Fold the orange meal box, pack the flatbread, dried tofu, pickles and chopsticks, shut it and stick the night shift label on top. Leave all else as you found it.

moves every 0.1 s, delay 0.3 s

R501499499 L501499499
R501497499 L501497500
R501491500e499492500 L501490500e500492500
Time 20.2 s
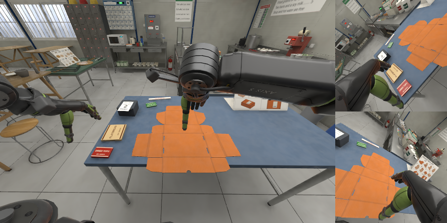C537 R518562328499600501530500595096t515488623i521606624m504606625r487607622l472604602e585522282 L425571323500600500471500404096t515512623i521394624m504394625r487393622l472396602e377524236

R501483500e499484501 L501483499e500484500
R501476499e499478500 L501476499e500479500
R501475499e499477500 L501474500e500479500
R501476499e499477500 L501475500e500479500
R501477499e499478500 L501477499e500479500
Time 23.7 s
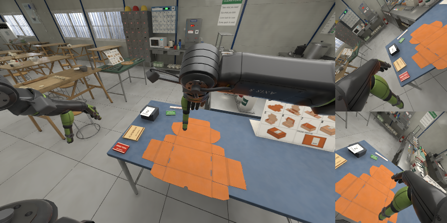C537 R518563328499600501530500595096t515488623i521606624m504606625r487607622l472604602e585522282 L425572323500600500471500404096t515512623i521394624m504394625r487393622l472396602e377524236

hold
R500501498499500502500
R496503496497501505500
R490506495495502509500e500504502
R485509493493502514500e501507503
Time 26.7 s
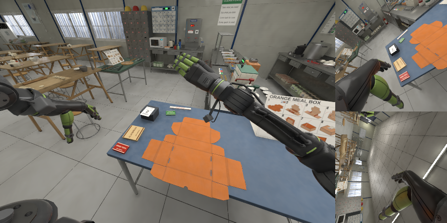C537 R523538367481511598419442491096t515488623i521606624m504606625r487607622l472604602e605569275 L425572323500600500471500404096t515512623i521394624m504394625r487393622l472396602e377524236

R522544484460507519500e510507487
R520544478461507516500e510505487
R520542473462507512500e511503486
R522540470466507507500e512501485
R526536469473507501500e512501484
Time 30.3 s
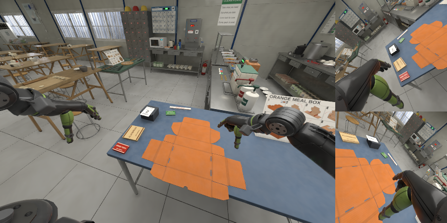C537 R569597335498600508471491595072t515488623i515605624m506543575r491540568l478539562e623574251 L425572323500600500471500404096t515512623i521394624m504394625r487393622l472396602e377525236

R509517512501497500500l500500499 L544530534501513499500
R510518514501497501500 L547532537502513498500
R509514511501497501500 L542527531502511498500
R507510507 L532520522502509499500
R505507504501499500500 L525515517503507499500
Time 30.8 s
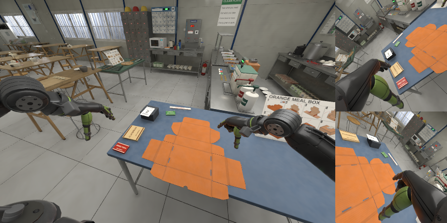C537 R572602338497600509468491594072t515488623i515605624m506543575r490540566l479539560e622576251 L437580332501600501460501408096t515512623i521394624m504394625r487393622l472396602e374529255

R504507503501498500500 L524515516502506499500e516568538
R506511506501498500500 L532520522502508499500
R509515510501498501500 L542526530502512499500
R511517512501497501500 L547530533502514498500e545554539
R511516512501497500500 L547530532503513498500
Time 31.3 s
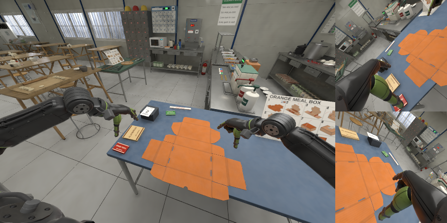C537 R575608342496599510465490593072t515488623i515605624m506543575r490540566l479539559e621579250 L454592345504600503445505416096t515512623i521394624m504394625r487393622l472396602e377563283

R510516510501497500500 L546530531503513498500
R509515509501497500500 L545529531503513498500
R509515510502498500500 L544530531503513498500
R509516511502498501500 L544531531503513498500
R509516511501497501500 L544531531503513498500
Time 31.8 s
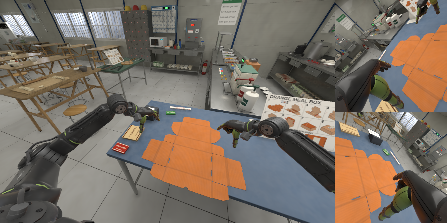C537 R580618348495599510460488591072t515488623i515605624m506543575r490540566l479539559e619582251 L478608362508600505427509432096t515512623i521394624m504394625r487393622l472396602e400589302

R509515511501497500500 L542529531503513498500
R506510507 L528519520502508498500
L510507507
L499499500501500499500
hold
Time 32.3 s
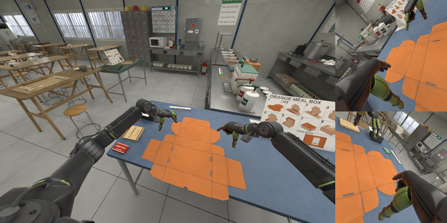C537 R585627355493599512455486588072t515488623i515605624m506543575r490540566l479539559e615586255 L503626380511599506413513453096t515512623i521394624m504394625r487393622l472396602e426596313

hold
L499500500
hold
hold
R499498500
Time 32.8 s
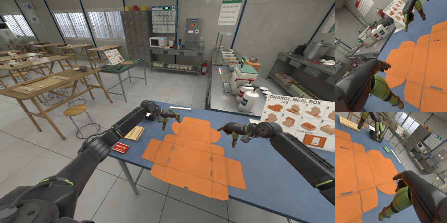C537 R586628356494599512455486588072t515488623i515605624m506543575r490540566l479539559e615586255 L505628382513599506412514455096t515512623i521394624m504394625r487393622l472396602e429596314

hold
hold
hold
hold
hold
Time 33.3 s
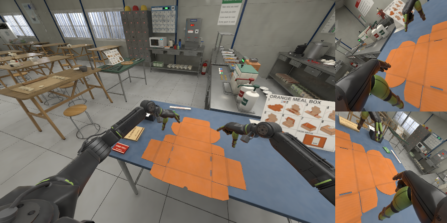C537 R586628356494599512455486588072t515488623i515605624m506543575r490540566l479539559e614586255 L505628382513599506412514455096t515512623i521394624m504394625r487393622l472396602e429596314

R496510498506489505500 L498508497502511493500
R494521498512478510500 L496518496504522485500
R495526498514474512500 L493524496505526481500
R497525499515474512500e469526516 L492523497505526481500
R498523497514481512500 L493521497505519482500
R499520495512492512500 L496517497504508484500
R500516496508499508500 L498516496502502489500
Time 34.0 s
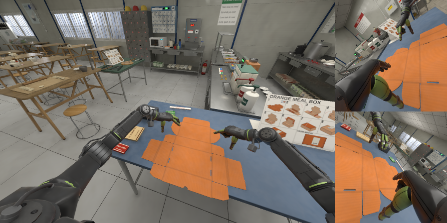C537 R583635356478595522437469571072t515488623i515605624m506543575r490540566l479539559e610594256 L504634381531595505407532480096t515512623i521394624m504394625r487393622l472396602e431600312

R499513497 L499513497
R499509498 L500508498
R499510498499499499500
hold
R499509499 L501500500
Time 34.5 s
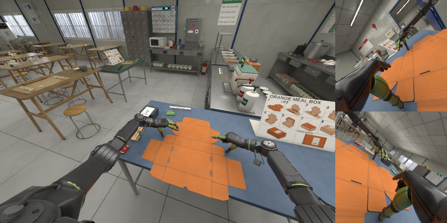C537 R582644356458584534434446552072t515487623i515605624m506543575r490540566l479539559e600601260 L503644380554584502416554497096t515512623i521394624m504394625r487393622l472396602e438603311

hold
hold
hold
hold
hold
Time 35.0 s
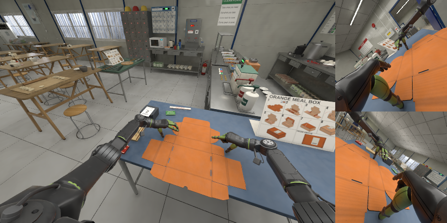C537 R583644356459586532432448552071t516488623i515605624m506543575r490540566l479539559e600600262 L503645380553585502415553497096t515512623i521394624m504394625r487393622l472396602e439603312

Rt499499499
hold
hold
Rt498499500
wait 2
Lt499501500
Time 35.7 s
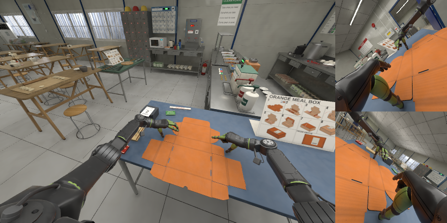C537 R583644356460586532432449552072t516488623i515605624m506543575r490540566l479539559e600600262 L503645380553585502415553497096t515512623i521394624m504394625r487393622l472396602e439603312

hold
hold
hold
Rt497498499
hold
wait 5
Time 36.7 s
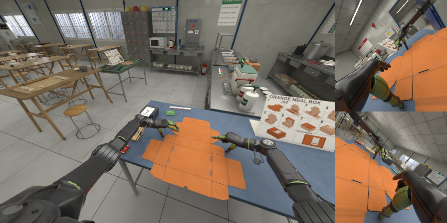C537 R583644356459586532432449553072t515488623i515605624m506543575r490540566l479539559e600600262 L503645380553585502415553497096t515512623i521394624m504394625r487393622l472396602e439603312

hold
Rt497498499
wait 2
R498507498 L502501499
R496504499 L505503499
R496503499 L505504498t499500499
L503504498
Lt499496500
Rt500502501 Lt499494502
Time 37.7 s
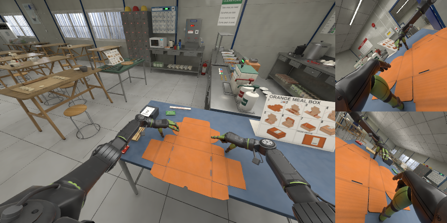C537 R582644356459586532432449552074t513486622i515605624m506543575r490540566l479539559e600601262 L504645380553585502415553497096t515515622i521394624m504394625r487393622l472396602e440603312

Lt500494502
R499504499501500501500t501503501 Lt500493502
R497504500t501504501 L503503498t500493502
R494503501t501505502 L506501497t501495502
R489503502t501506502 L510500496t501498501
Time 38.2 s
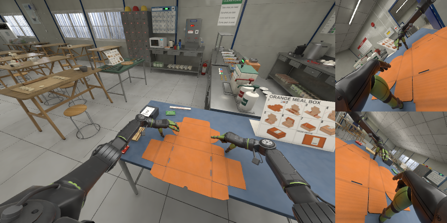C537 R581644356459585532432448552075t513485622i515605624m506543575r490540566l479539559e600601261 L504645380552586502415552497096t515511623i521394624m504394625r487393622l472396602e440603312

R486502502t502506502 L513500495t501501499
R485502502t503508503 L513501494
R487503502t504508503 L511501494t503497500
R489502501t506512504 L509501495499500498500
R492499500501500503500t508516506 L508498496499500496500t506494502
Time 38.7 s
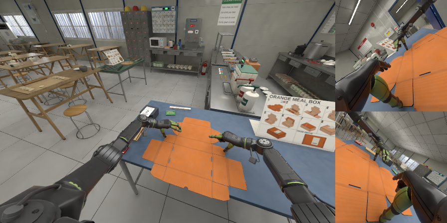C537 R578644358459586532432448552077t512483621i515605624m506543575r490540566l479539559e599602261 L508645379552585503415552497096t512513622i521394624m504394625r487393622l472396602e440604311

R494496499502500504500t509520507 L507495496t507493502
R493493500t511521508 L506492495t508492502
R492490500t511523508 L506489495t509490503
R490487501500500502500t512525508 L507488495t509490503
R489486501499501500500t512528509 L509487496499500499500t509491503
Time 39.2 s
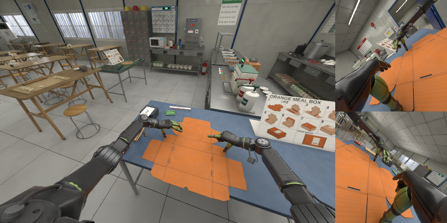C537 R576644357459585533433448552081t510479619i515605624m506543575r490540566l479539559e599602260 L509645378552585502415552497096t511518620i521394624m504394625r487393622l472396602e440605310

R487484503498501499500t512529509 L511485496499499502500t510490503
R486484505497503497500t513531509 L514483496499497504500
R482484507495505496500t513532508 L517483496498495506500t510488504
R480484509495507496500t512532507 L520484496498492506500
R480487511495511496500t505514503 L521487498498489505500t505494502
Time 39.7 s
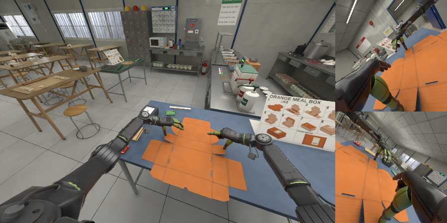C537 R575637358463587531431452554079t513480620i515605624m506543575r490540566l479539559e601601259 L511638378548588503412548497096t513518620i521394624m504394625r487393622l472396602e438604310

R485487510496513496500t493486497e506490503 L517488500498487505500t496502500
R487491508496512498500t491479496 L515491500497488504500t494504499
R491495507496510500500t493483496 L513495500497490503500t495503499e504494505
R492498507495509500500 L512497501496491503500e506494505
R492498508495509500500 L510498502495491503500
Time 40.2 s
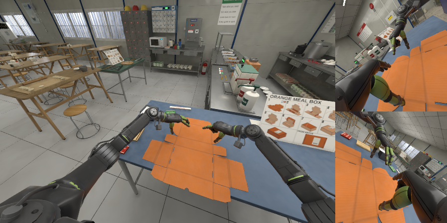C537 R567630364475593527438464569059t520500626i515605624m506543575r490540566l479539559e604596261 L520631377536593507409537479096t519510624i521394624m504394625r487393622l472396602e437603311

R492500508494510501500 L510500502495491503500t499501500
R493502507494510501500 L510502502495490503500
R493503506494510501500 L509503502494490502500
R493504506494510502500 L509504501494490502500
R495504506495509502500 L508505501495491502500
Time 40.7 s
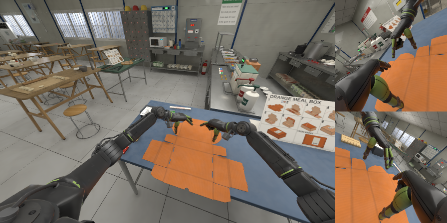C537 R563630368478595521453471583071t515488623i515605624m506543575r490540566l479539559e602593265 L526631378529596504413529461096t515513623i521394624m504394625r487393622l472396602e440600313

R495506505496508501500 L507506501496491501500
R495507505496509501500 L507506501496491501500
R494508505495510502500 L507509501495491501500
R494513505494510503500 L508514501493490501500
R494519505493511504500 L508519501492489501500
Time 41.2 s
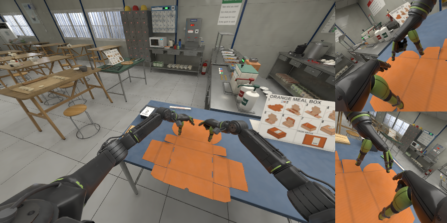C537 R560634372479597515469479593071t515488623i515605624m506543575r490540566l479539559e599592269 L531635380526597500421521443096t515513623i521394624m504394625r487393622l472396602e445600314

R497522504495512504500 L506521502493489499500
R499521503497511504500 L501521502495489498500
R502519500498508503500 L498519501496491499500
R502514499498506502500 L498514501497494500500
R502507499 L499506500499497500500
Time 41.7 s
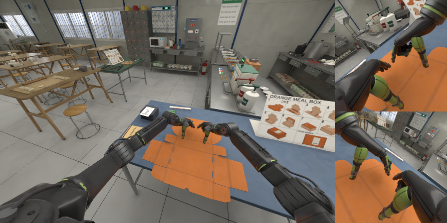C537 R557644375474596509490488599071t515488623i515605624m506543575r490540566l479539559e592594272 L535645381527596492434512426096t515513623i521394624m504394625r487393622l472396602e453601313

L499501499
hold
hold
hold
hold
R500498498 L499498498
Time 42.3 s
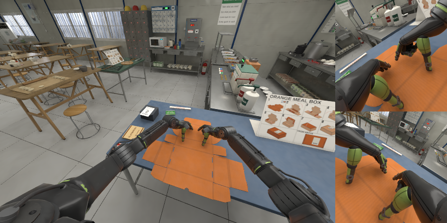C537 R558649375472596509497490599071t515488623i515605624m506543575r490540566l479539559e589597273 L534650381528596491440510421096t515513623i521394624m504394625r487393622l472396602e454603311

L499497498
hold
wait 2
R504483492503496496500 L491483497505504501500
R510468483507490493500e529491486 L482468493510510502500
R512463473510480491500 L475464484514520502500
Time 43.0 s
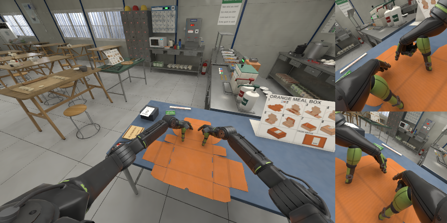C537 R558649375472596509497490599071t515488623i515605624m506543575r490540566l479539559e590597272 L534649381528596491440510421096t515513623i521394624m504394625r487393622l472396602e454603311

R511468464511471491500 L471468476515529501500
R509480458509474492500 L468480471512526501500
R507491455506480494500 L468491468508519502500
R506496454504483495500 L468496467506516502500
R506498451504484496500 L467498465506516501500e460497485
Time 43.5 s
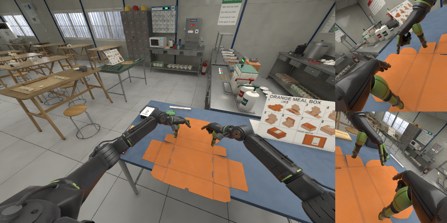C537 R564634363482597517463478590071t515488623i515605624m506543575r490540566l479539559e604593263 L522635374525597504418523448096t515513623i521394624m504394625r487393622l472396602e438603311

R502503441504484499500 L464503454504516499500e454497477
R499507430503483503500 L461508442501517496500
R497509424503483504500 L459510437500518495500
R498511426503484505500 L460511439500516494500
R501514445507489510500 L468514456500510487500
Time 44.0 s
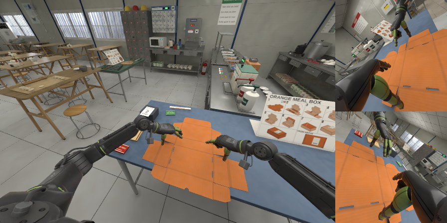C537 R566634335483597520436474572071t515488623i515605624m506543575r490540566l479539559e618592242 L504635353525597507406526479096t515513623i521394624m504394625r487393622l472396602e414602302

R504516468510496515500 L478517476500504482500
R505512486507500511500e496509478 L488512492500500487500
hold
hold
R500500500500500500500
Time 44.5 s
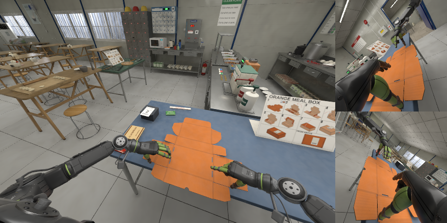C537 R566641307464589528430455555071t515488623i515605624m506543575r490540566l479539559e624591215 L488642331545589502411545497096t515513623i521394624m504394625r487393622l472396602e393601282

hold
hold
hold
hold
hold
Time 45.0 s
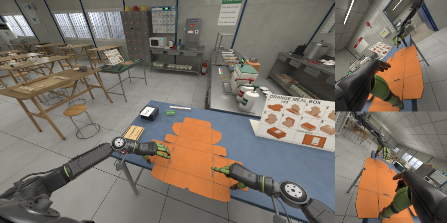C537 R566641307463588529430453554071t515488623i515605624m506543575r490540566l479539559e624591213 L488642330547588502412547497096t515513623i521394624m504394625r487393622l472396602e392602279

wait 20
R501501485501500501500 L498501487500501498500
R502504472503501503500 L496505476500501496500
R500512475503501504500 L497512477500500495500
R496518486503500504500 L500517485500500495500
R490513498 L507513493
R487504504 L511505496
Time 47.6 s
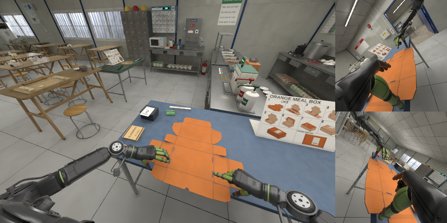C537 R566642299461587531432450554071t515488623i515605624m506543575r490540566l479539559e624590207 L487643324550586501414550497096t515513623i521394624m504394625r487393622l472396602e390602275

R491497504 L509497498e501498504
R493493501 L506493498t501496501e499496504
R494489500t502506502 L505489497t502493503e498496504
R494486501t503509503 L505486497t503490504
R492484502499500500500t504511504 L507484496500500500500t504489504
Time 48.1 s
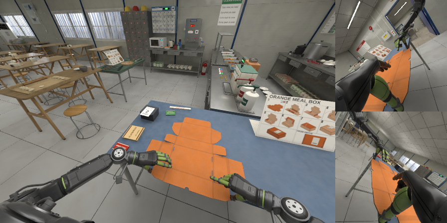C537 R562647299459585533433447552077t513482621i515605624m506543575r490540566l479539559e621595205 L490647321553585501415553497096t513519620i521394624m504394625r487393622l472396602e392606272

R489483503499500499500t504512504 L510483496500500501500t505486505
R485483506498501499500t505512504 L514483496500499502500t506484506
R484485508497502498500t505510504 L517485498499498504500t504486505
R485487508496504496500t504508503e508484521 L517487498499496506500t503491503
R486488508495506495500t502505502 L516488499499494507500
